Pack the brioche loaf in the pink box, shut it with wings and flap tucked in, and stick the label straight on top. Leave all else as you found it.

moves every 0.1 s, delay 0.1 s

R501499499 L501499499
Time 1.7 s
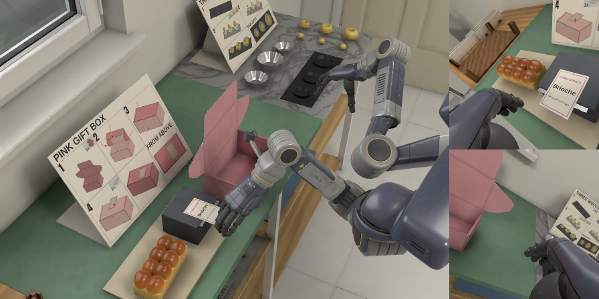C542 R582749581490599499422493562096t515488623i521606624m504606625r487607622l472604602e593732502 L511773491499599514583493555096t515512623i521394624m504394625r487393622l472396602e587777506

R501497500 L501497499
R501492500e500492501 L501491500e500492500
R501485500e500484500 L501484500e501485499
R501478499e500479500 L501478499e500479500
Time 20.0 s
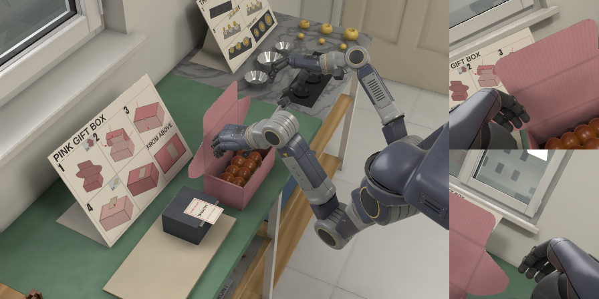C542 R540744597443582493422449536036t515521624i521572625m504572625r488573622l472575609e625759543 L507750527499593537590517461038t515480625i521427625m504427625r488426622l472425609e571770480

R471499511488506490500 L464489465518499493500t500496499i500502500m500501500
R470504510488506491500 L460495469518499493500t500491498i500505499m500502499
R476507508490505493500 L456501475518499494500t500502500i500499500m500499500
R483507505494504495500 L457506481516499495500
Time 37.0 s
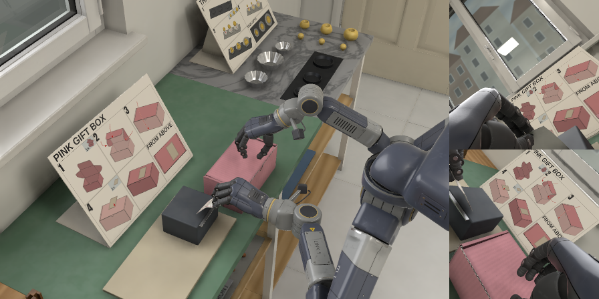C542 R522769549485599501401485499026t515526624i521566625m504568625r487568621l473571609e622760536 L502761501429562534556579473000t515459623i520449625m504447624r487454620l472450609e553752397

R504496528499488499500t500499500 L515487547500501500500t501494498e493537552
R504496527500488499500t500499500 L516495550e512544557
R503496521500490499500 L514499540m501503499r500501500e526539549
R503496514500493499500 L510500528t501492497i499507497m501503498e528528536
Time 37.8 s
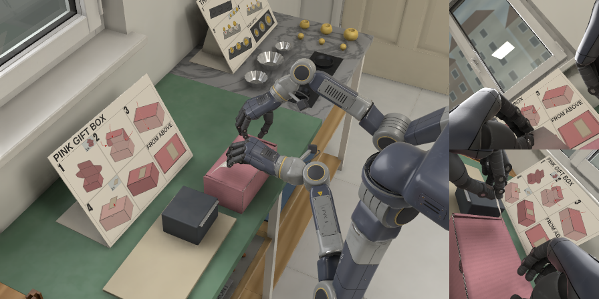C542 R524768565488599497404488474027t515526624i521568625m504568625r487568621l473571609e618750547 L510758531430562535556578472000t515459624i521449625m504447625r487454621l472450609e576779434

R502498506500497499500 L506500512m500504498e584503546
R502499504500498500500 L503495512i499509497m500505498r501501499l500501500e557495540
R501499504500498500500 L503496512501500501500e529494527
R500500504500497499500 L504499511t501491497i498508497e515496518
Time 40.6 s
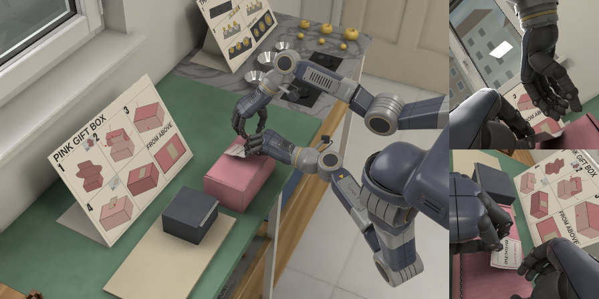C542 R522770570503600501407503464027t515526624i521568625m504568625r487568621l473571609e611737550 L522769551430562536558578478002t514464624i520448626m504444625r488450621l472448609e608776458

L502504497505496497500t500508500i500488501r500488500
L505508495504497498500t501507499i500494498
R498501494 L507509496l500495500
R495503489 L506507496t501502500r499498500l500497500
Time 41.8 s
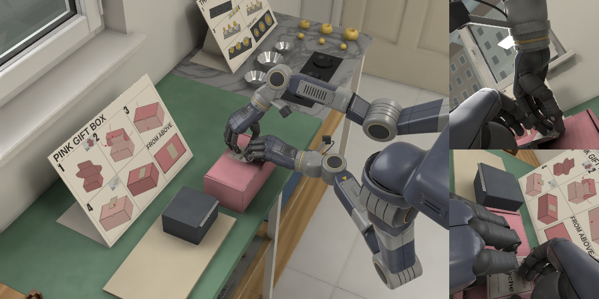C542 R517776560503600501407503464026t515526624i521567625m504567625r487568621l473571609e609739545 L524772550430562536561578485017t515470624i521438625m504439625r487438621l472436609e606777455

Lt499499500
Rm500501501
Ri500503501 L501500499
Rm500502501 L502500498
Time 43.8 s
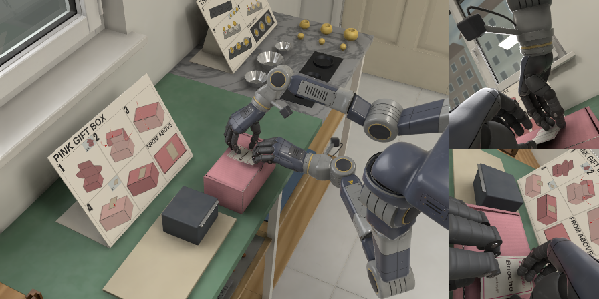C542 R517776560502600501407502464027t516525624i521568625m504567625r487568621l473571609e609739545 L530772546430562536561578485014t515468625i521438625m504439625r487438621l472436609e600779449

Rm499505502 L509499495e490502492
L508499495e491502494
Rm499506502 L505500497
hold
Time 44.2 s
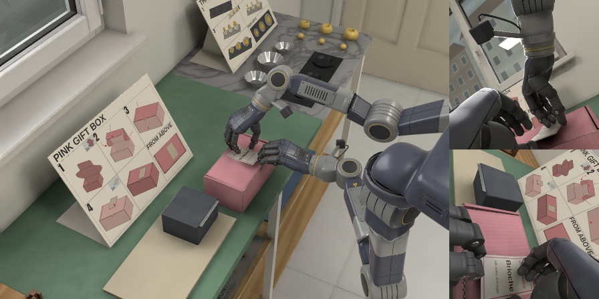C542 R517776560502600501407502464027t516525624i521568625m504567625r487568621l473571609e609739545 L533772544430562536561578485014t515468625i521438625m504439625r487438621l472436609e596780446

Ri500507502
hold
hold
Rm500505502
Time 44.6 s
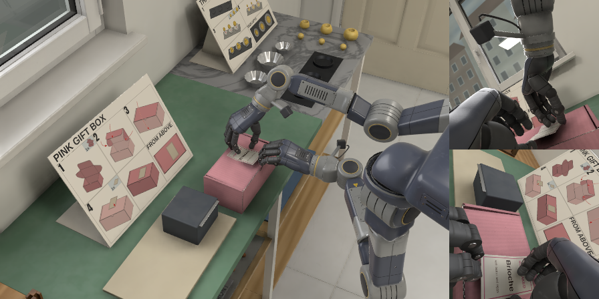C542 R517776560502600501407502464028t516525624i521568626m504568625r487568621l473571609e609739545 L533772545430562536561578485014t515468625i521438625m504439625r487438621l472436609e596780446

L499500499
L498501499
Ri500506501
hold
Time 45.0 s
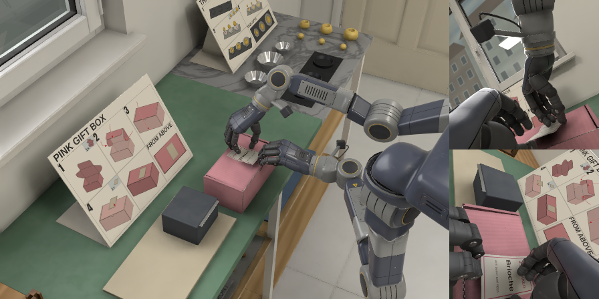C542 R517776560502600501407502464028t516525624i521568626m504568625r487568621l473571609e609739545 L533772544430562536561578485014t515468625i521438625m504439625r487438621l472436609e595780445

hold
L492500492
Rm501504502 L484500485
L480501484
L479501487
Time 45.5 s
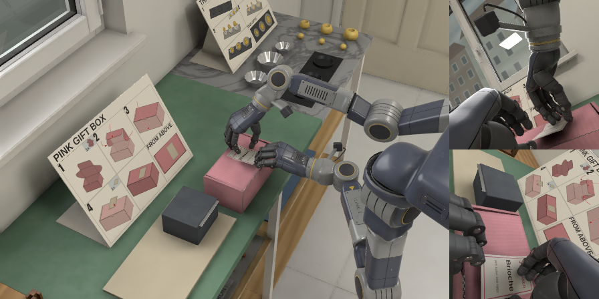C542 R517776561502600501407502464028t516525624i521568626m504568625r487568621l473571609e609739545 L528772540430562536561578485014t515468625i521438625m504439625r487438621l472436609e588781440

Rm500504502 L480502495
L482503503
R502507499 L488502508e515500514
R502505500 L494501509e512500514
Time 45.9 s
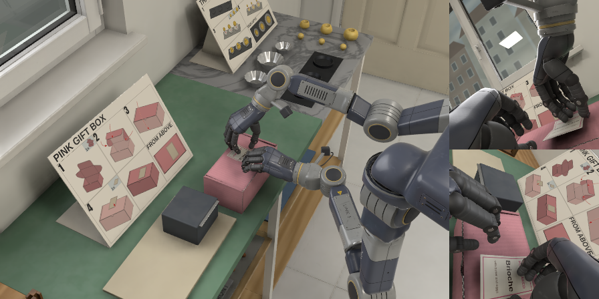C542 R517776560502600501407502464027t516525624i521568626m504568625r487568621l473571609e609739545 L520773539430562536561577485014t515468625i521438625m504439625r487438621l472436609e591780442

R502505500500498498500i500506500 L497500506e509500510
R501505500500496498500i500506500 L501500504e505499505
R501505500500496499500 L502500502e503499503
R502505500501496499500i500502500 L502500502
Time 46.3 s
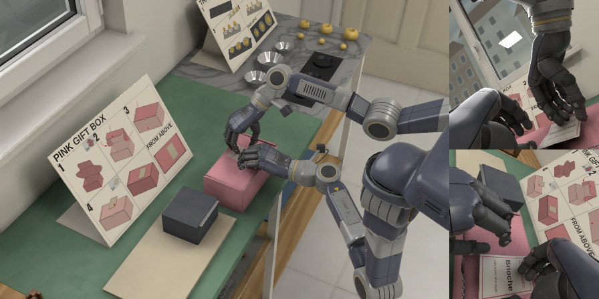C542 R517776561503600501408503460029t516525624i521571625m504568625r487568621l473571609e608737546 L519774542430562536561578485014t515468625i521438625m504439625r487438621l472436609e593780445

R502505500501497499500
Ri500500501m499505502
R502505499
Ri500499501
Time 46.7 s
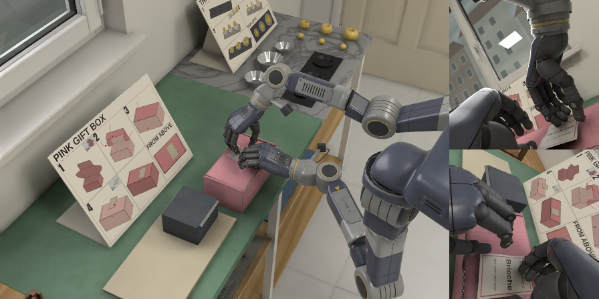C542 R517776561502600502410503458029t516526624i521571626m504568626r487568621l473571609e608736546 L519774542430562536561578485014t515468625i521438625m504439625r487438621l472436609e594780446

Ri501499500
Ri501498499
Rm500504501 L501499499
Ri500498500 L502499499
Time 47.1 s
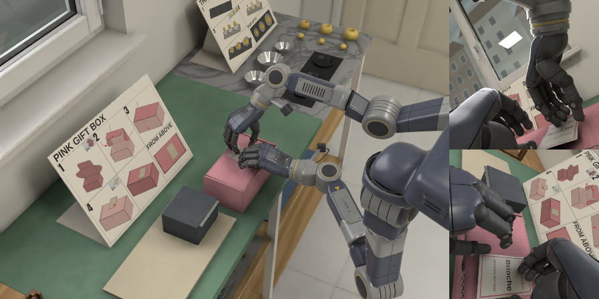C542 R517776561502600502409503458028t516526624i522569625m504568625r487568621l473571609e608736546 L519774542430562536561578485014t515468625i521438625m504439625r487438621l472436609e594780446

hold
Ri499499500
hold
hold
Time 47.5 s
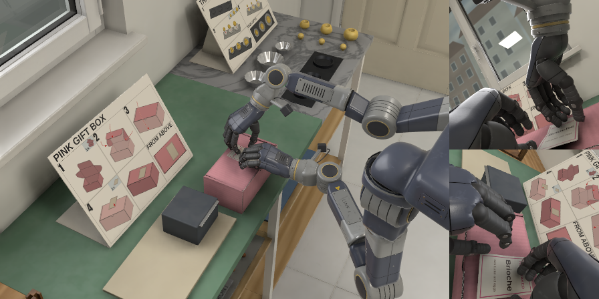C542 R517776561502600502409503458028t516526624i521569625m504568625r487568621l473571609e608736546 L520773542430562536561578485014t515468625i521438625m504439625r487438621l472436609e593780445

Ri500499500 L501501501
L501502501
L502502502t501500499
Ri500499500 L502501502
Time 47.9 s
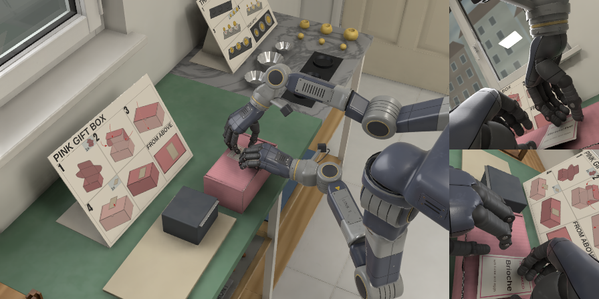C542 R517776561502600502409503458028t516526624i521568625m504568625r487568621l473571609e608736546 L520774543430562536561578485015t514468625i521438625m504439625r487438621l472436609e594780446

L502500502
Rm501503501 L502500502
Ri500499500 L502500502t503500500
hold
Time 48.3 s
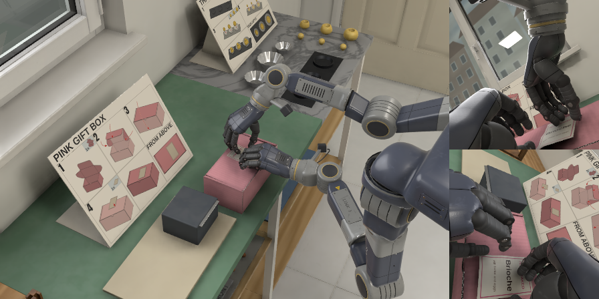C542 R516776561502600502409503458028t516526624i521568625m504568625r487568621l473571609e608736546 L520774543430562536561578485015t512468624i521438625m504439625r487438621l472436609e594780446

Ri500499500m500503502 Lt505499501
hold
R503504500 L502499500t506505501i500495500m500494500r500494500l500494500
R502497500 L500498496t506515500i500486500m500486500r500486500l500488500
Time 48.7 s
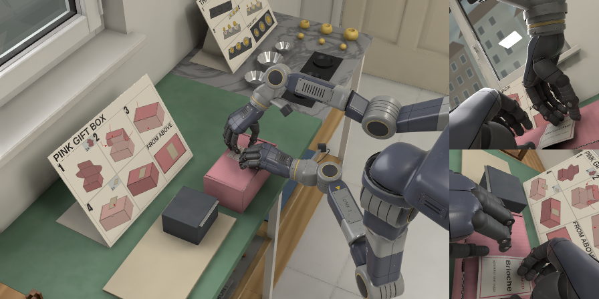C542 R516776561502600502409503458027t516526624i521567625m504568625r487568621l473571609e608736546 L520774543430562536561578485016t514469624i521437625m504438625r487437621l472435609e594780446

R501492499500500499500 L499496490t506522499i500483500m500484500r501487500l500485500
R496494496499501503500 L500492479499502500500t503521499m500488500r500489500l500488500
R492502493498503506500i500501500m500498499 L502489468498504501500t500519499r500494500
R492509493499503506500m500497498 L504486460497507501500t497515500
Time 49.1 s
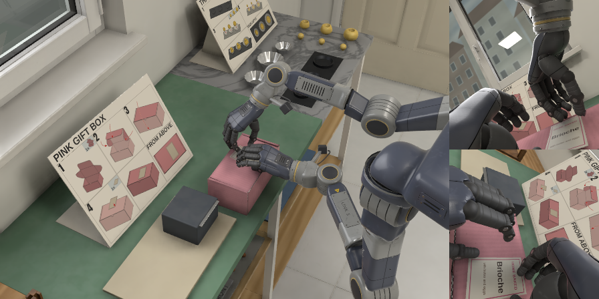C542 R515775560500600501409500459029t516526624i521567625m504571627r487568621l473571609e608738545 L520772537431562537561578483050t521486623i521421625m504422625r488422621l472419609e582780434

R494512495500501504500 L506485457497508501500
R498516499500500502500 L507485456496508501500t494503500
R501521500t498503500 L508486457496508501500t496493501
R502523500 L507487458496508501500t497490501e473455446
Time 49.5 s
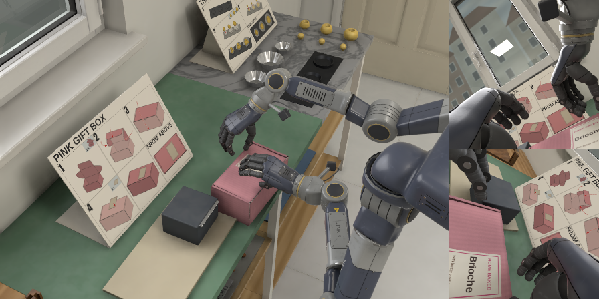C542 R512776558494600501408495461031t516522624i521568625m504568625r487568621l473571609e608738544 L524765516435562543555578471059t516495624i521420625m504420625r487420621l472418609e561766409

R502523500499500499500t498505501 L505487460496508500500e480449448
Rt499505501 L503490467496506500500t499495500e490454457
Rt499505501 L502493477497504500500t500498500e497465470
Rt501505501 L501496489499502500500
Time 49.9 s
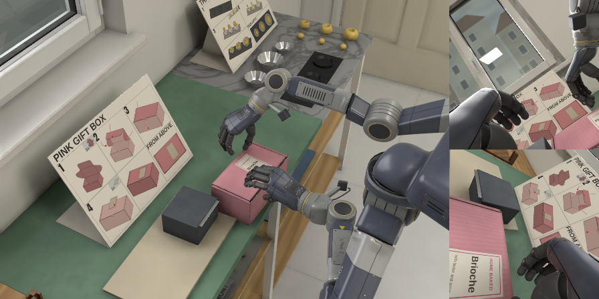C542 R512776558495600501408496461029t513524624i521568625m504568625r487568621l473571609e608737544 L526760502438564546552577463051t515486624i521420625m504420625r487420621l472418609e555747391

hold
hold
Rt503504500
hold
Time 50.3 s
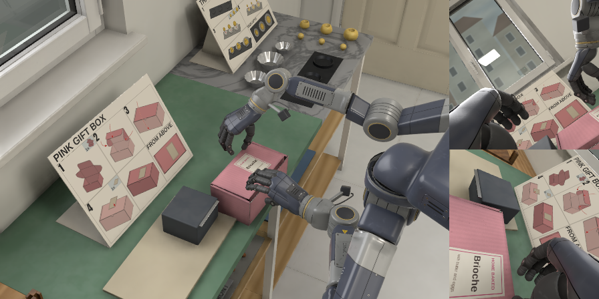C542 R512776559495600501408496461027t512526625i521568625m504568625r487568621l473571609e607737544 L527760501439564547552577462051t515486624i521420625m504420625r487420621l472418609e556745389

Rt504503500
Rt505503500 L497501501
L496501502
Rt506503500
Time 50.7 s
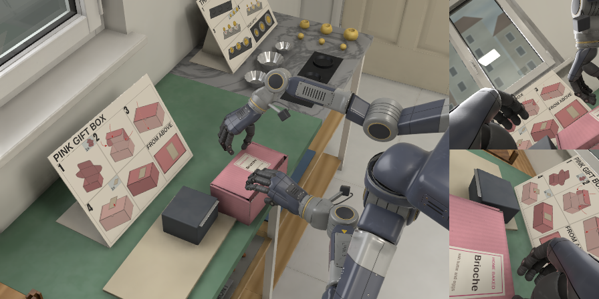C542 R512776559495600502408496461027t513526624i521568625m504568625r487568621l473571609e608737544 L526760501439564546552577462051t515486624i521420625m504420625r487420621l472418609e556745389

L498501502
hold
Rt506502501
R502521498t507502501 L500501502t500496500i500504500m500504500r500504500l500504500
R503510498 L506508508499499500500t500488500i500512500m500512500r500512500l500512500
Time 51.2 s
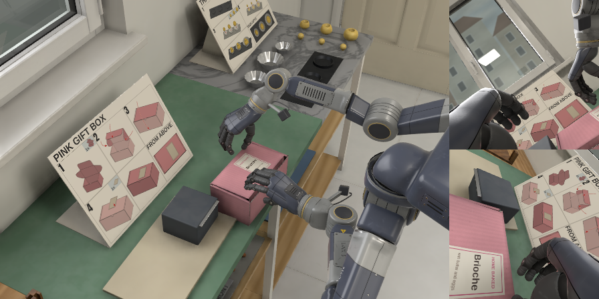C542 R512776559495600501408496461027t514526624i521568625m504568625r487568621l473571609e607737544 L526760501439564546552577462046t515484624i521423625m504423625r487423621l472421609e556746390

R503497498 L513516516499498499500t500488500i500512500m500512500r500512500l500512500
R501484498 L521523523499497499500t500489500i500512500m500512500r500512500l501512500e505537532
R500473497t501501499 L527527526499496499500i500504500m500505500r500505500l501505500e509540539
R501479494499501502500t496499499 L528529526499495499500i500505500m500505500r500504500l500504500e515537539
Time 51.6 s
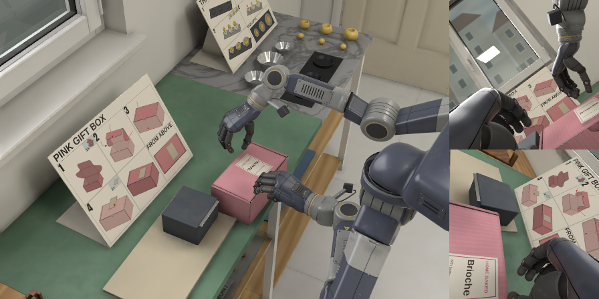C542 R512769558495600500408496461025t519528624i521568625m504568625r487568621l473571609e607737545 L535771512438566542555575464021t515471625i521435625m504436625r487436622l473434609e558761402

R500491491499502502500t496498500 L524531526499496499500t500500499i499500500m500501500e518530536
R499499490t497498500 L517534524499497499500t500496498i499503499m501502499e517523530
R498501491499501501500 L511535521499498498500t500497500i500501500m500501500
R498501492 L506534520500498499500t500497500i500502500m500501500
